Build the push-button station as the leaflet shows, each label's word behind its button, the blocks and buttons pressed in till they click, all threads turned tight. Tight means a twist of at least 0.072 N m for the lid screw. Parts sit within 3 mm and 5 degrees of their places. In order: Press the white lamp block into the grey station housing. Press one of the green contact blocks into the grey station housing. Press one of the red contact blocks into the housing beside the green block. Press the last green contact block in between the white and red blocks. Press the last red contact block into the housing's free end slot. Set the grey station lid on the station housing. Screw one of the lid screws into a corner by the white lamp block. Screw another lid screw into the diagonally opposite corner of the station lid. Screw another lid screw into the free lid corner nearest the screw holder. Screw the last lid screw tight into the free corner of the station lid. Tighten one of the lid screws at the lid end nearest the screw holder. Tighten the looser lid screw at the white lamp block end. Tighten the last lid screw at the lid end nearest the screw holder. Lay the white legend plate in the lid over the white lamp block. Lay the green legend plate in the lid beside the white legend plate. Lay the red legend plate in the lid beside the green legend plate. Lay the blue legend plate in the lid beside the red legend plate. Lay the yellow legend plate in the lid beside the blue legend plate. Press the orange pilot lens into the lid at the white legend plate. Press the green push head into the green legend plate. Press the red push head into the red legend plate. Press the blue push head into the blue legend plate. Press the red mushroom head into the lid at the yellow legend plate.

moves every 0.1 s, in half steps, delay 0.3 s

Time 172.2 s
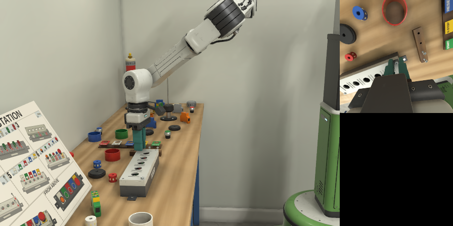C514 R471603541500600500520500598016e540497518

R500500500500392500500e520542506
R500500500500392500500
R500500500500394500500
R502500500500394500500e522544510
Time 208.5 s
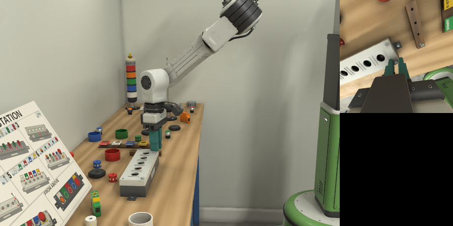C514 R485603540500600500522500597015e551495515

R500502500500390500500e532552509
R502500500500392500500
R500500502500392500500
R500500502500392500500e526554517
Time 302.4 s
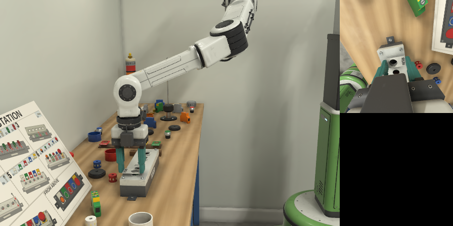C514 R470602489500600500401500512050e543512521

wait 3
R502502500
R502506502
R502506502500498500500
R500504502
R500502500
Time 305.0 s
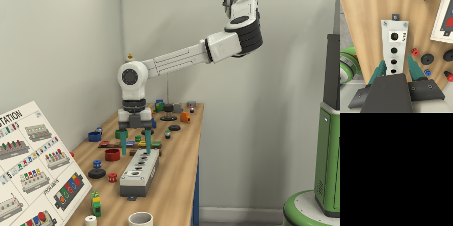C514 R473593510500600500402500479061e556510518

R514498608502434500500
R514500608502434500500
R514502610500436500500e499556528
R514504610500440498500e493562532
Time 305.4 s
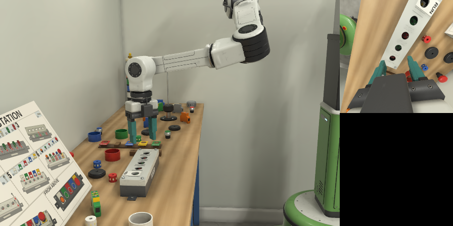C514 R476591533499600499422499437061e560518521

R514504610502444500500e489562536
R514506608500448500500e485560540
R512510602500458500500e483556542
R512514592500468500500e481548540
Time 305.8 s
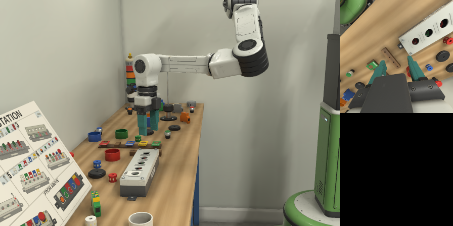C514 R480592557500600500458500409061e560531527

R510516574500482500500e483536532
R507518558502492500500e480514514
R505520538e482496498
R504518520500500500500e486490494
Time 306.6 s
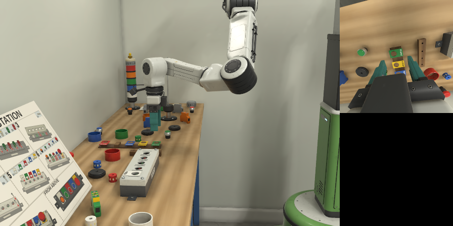C514 R483598585500600500488500401061e553541535

hold
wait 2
R500522498
R500546498
R500554500
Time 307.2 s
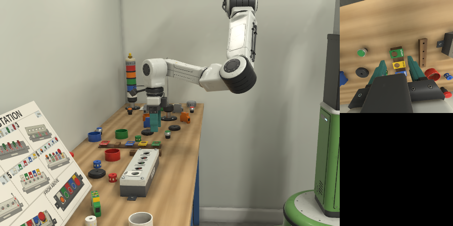C514 R483599585499600500488500401061e553541535

R500550500500498500500
R500538500
R500526500
R500514500
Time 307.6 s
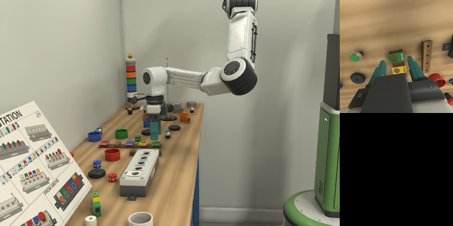C514 R483610585500600500488500401061e554543537

R500510500
hold
hold
R500498500500500500487
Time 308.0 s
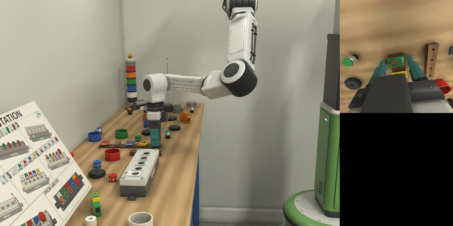C514 R483613585500600500488500401061e554544538

hold
hold
hold
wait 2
R500500500500500500497
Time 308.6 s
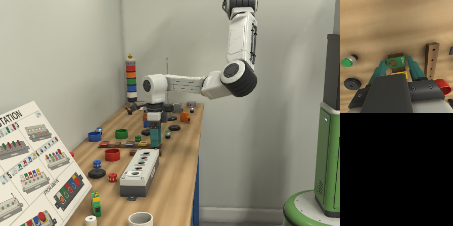C514 R483613585500600500488500401056e554544538

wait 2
R500480500
R500458500500502500500e500492492
R500438492500506500500e498482484
R498428480500514500500e495468474
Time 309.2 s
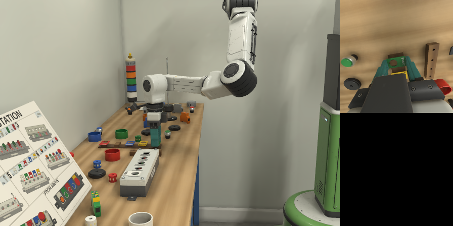C514 R483613585500600500488500401050e554543538

R493434450500530500500e499446458
R488446418500542500500e507428448
R488462398500552498500e513422448
R488476394500560498500e515426456
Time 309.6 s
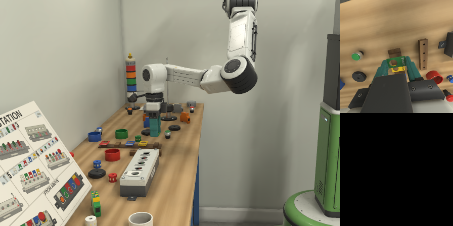C514 R482598579499600500476500403050e554536532

R486486392500566500500
R486492394500568500500
R486494394500568500500
R486496394500570500500e504446480
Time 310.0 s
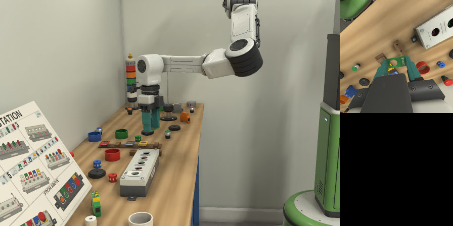C514 R479592557500600500437500422050e556520522

R486500392500568500500e500458486
R486502392500566500500e494464490
R486506390500562500500
R488508392500556500500
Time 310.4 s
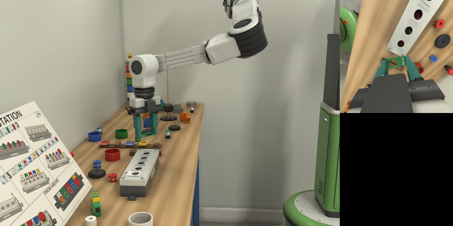C514 R476591537500600500410500457050e557508517

R488514400500546500500
R488520410500534500500
R491528432498520500500
R495534454
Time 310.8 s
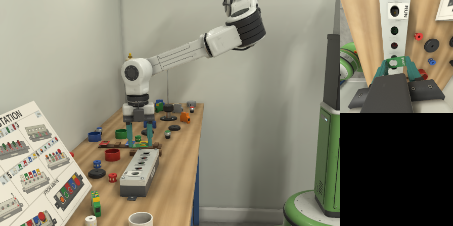C514 R473593513500600500400500499050e552503516

R497532476
R500526492
R500514500
R500504502
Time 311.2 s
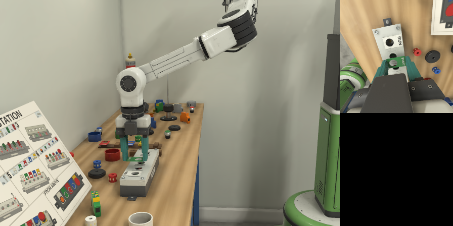C514 R471599500500600500401500512050e547506518

hold
hold
hold
hold
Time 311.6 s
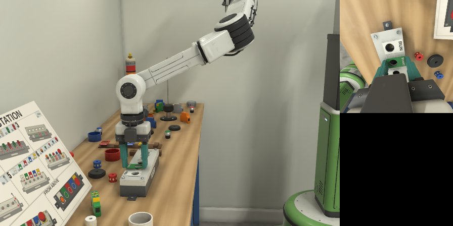C514 R471602499500600500401500512050e547507519

hold
R500502500502500502500
R500506500
R502506500
R500504500
R500502500
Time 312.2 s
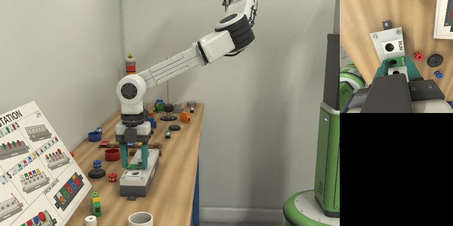C514 R471603499499600501401499511050e547508519

hold
hold
R500502500500500500507
hold
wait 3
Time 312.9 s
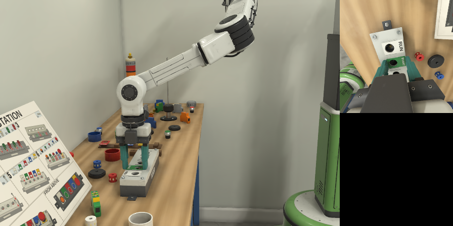C514 R471603499500600500401500512050e547508519

hold
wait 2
R502482504500502500505
R498462510500506500500
R487454532500516500500e508480494
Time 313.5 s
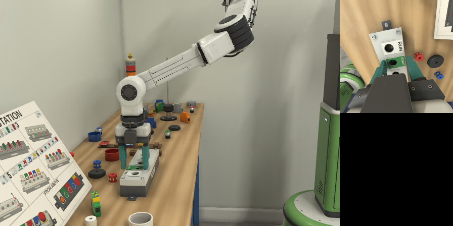C514 R471603499500600500401500512056e547508519

R473462559500526500500e492480496
R464472583500536500500e478482500
R458478597500546500500e468486505
R454486603500554500500e458490509
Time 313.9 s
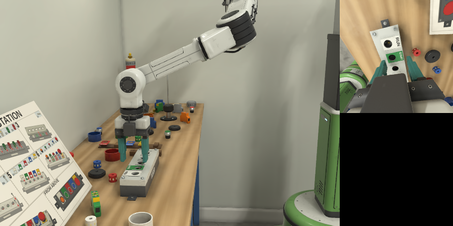C514 R468595506500600500403500523061e547504518

R454490603500558500500e450494513
R454492601500562500500
R454494601502564500500
R456498603502564500500
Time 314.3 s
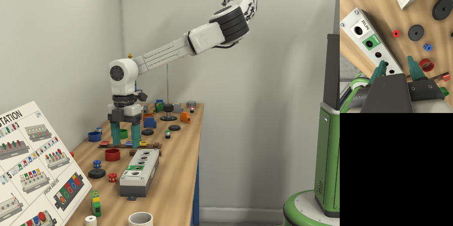C514 R460592525500600500416500554061e539501519

R456500603500564500500
R456502603500562500500
R454502601500560500500
R454504603500556500500e433508547
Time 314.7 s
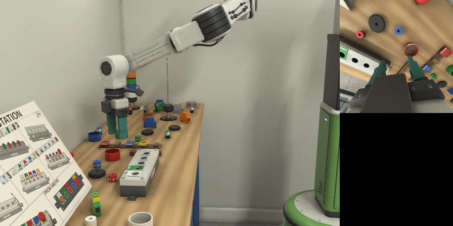C514 R450591548500600500450500587061e525500525

R454506603500550500500e433512553
R458510597500542500500
R462510587500532500500
R470514571500518500500
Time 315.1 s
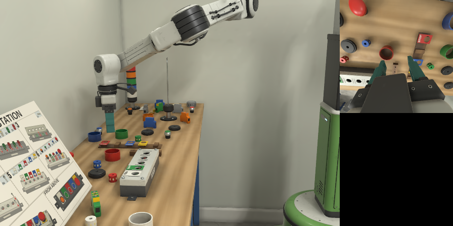C514 R439592573501600500497500600061e510501536

R475518555
R485520534
R492518518502500502500
R498510506
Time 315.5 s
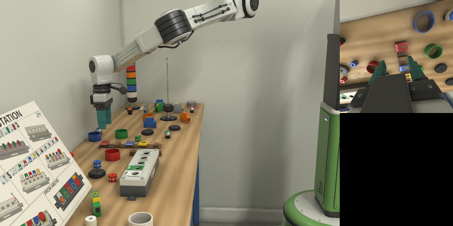C514 R433595588501600500512500599061e499503547

hold
R500500502
hold
hold
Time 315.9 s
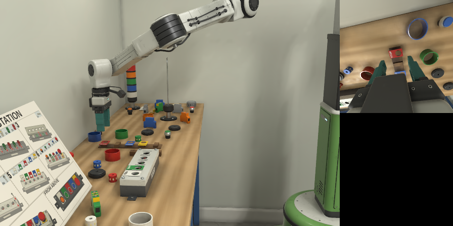C514 R432598591500600501512499599061e498505548

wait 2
R500522498
R502546498498500500500
R502556498
R500548498
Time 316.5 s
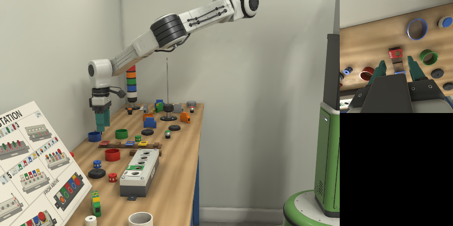C514 R431600591500600501512499599061e498506549

R500536496
R500524500
R500514500
R500510500
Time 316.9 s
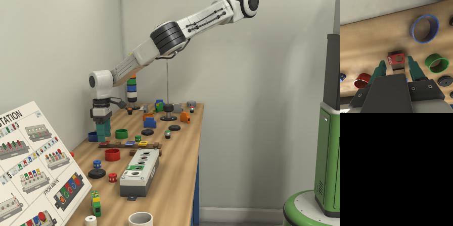C514 R432611591500600500512500599061e498512553

hold
hold
R500498500500500500486
hold
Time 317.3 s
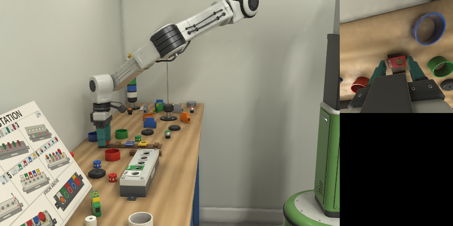C514 R432613591500600500512500599061e497514554

hold
hold
hold
hold
R500500500500500500497
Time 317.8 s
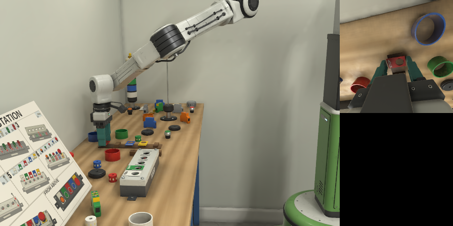C514 R432613591500600500512500599050e497514554

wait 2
R502478500e504494490
R502456498500496500500
R502438494500484500500
R506434488500466500500
R517440468500440500500
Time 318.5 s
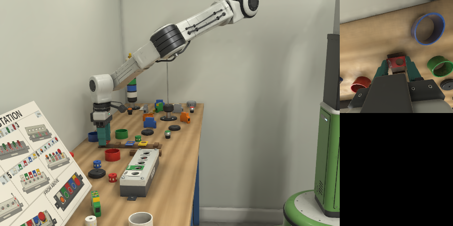C514 R432610591500600500512500599050e498512552

R527454449500420500500
R529468443500410500500e547500453
R529480445502406500500e549510459
R531488447502404500500e545514465
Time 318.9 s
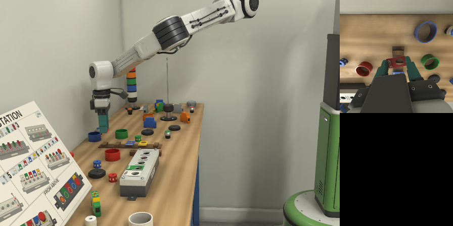C514 R434597586500600500478500598050e503505543

R529490447500404500500e545514469
R527492449500404498500e543516473
R525494451500404498500e544518477
R525496453500404500500e546520479
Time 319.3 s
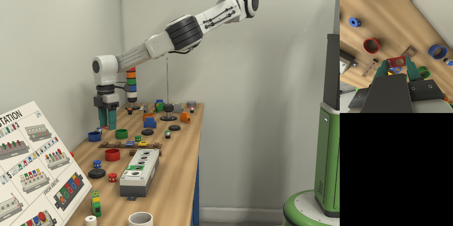C514 R441593572500600500415500553050e514508534

R525496453500404500500e544522483
R523496453500404500500
R525498455500404500500
R525498455500404500500
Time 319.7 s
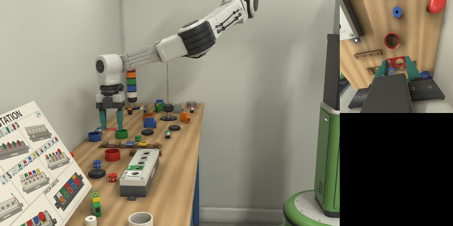C514 R446592563500600500400500492050e524512530

R523498455500404500500
R523500455500404498500e538530497
R523498453500404498500e538532499
R525500453498404500500
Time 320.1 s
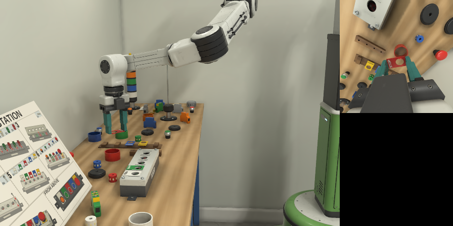C514 R451591553500600501431500428050e533517527

R525500451498404500500
R525500451500404500500
R527502449500406500500
R529504449500406500500
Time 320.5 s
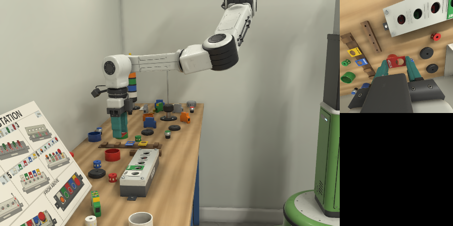C514 R456591543500600500496500400050e541523527

R529504445500404500500e532534513
R531506441500406500500
R533508437498408500500
R535512435498418498500
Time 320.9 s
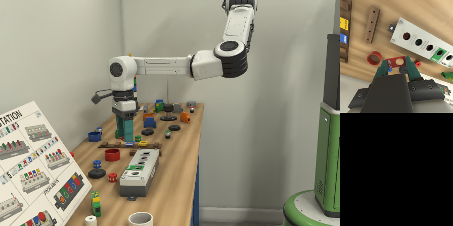C514 R462592532500600500563501422050e549530528

R533518437500432500500
R529526445500460500500
R523532457500486500500
R512532478
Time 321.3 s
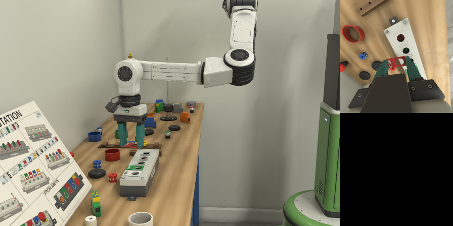C514 R469594518500600500597500476050e554535531

R504528492
R500514500
R500504500
hold
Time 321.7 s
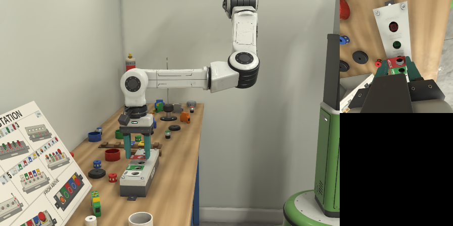C514 R473602510500600500599500488050e556536532

hold
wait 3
R500502502500498500500
R500506502
R500506500
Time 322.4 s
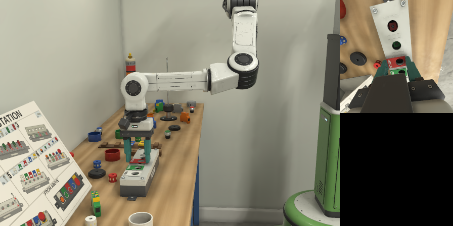C514 R473602510500600500599500488050e556537532

R500504500
hold
hold
R500500500500500500507
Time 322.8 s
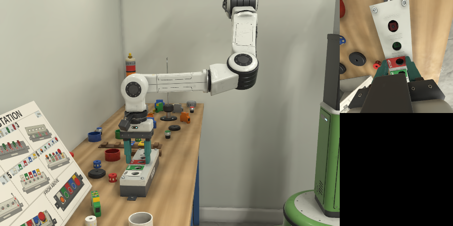C514 R473603510500600500599500489050e555537532

hold
hold
hold
hold
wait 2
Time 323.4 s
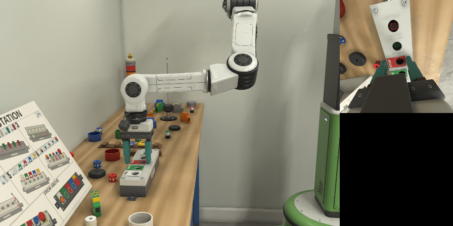C514 R472603510500600500599500489057e555537532

R500482502500502500504
R498464508500508500500
R495456530500518500500
R489460556500530500500
R484468578500544500500
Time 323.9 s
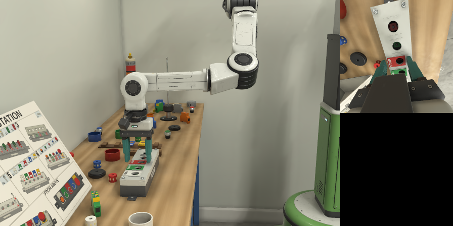C514 R472600511500600500599500486057e556536531

R482476592500556500500
R480486600500564500500
R478492600500568500500
R478494598500570500500
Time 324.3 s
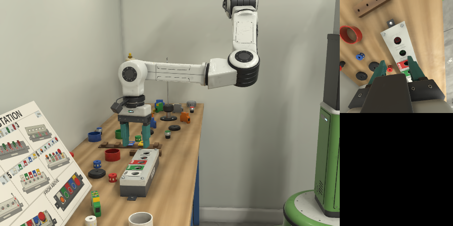C514 R469593527500600500590500456061e555534530

R480496598500570500500
R480500598502570498500
R480502600502570498500e452494509
R480502600500566500500
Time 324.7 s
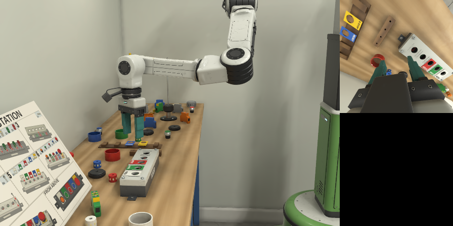C514 R465591548499600499556500417061e549532530

R480504600500562502500
R480508594502550500500
R484512586502538500500
R486516570500524500500
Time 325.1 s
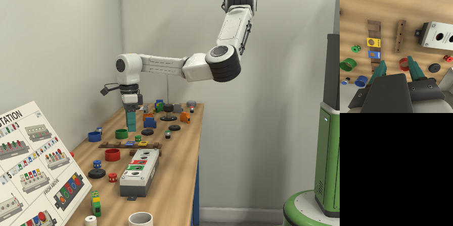C514 R461592570500600499508499400061e538530532

R489520552500512500500
R493522534
R496518516
R498510506
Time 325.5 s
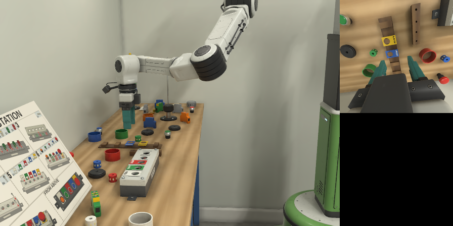C514 R458596586500600500488500401061e528531537

hold
hold
hold
hold
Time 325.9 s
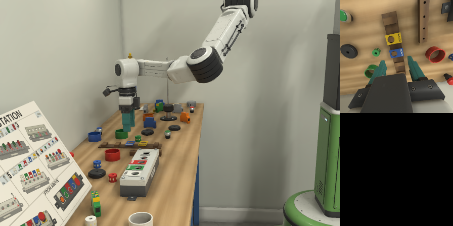C514 R457598588500600500488500401061e527532539

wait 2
R502524500
R502546498
R502554498
R500548498e508526516
R500538498500498502500e508522512
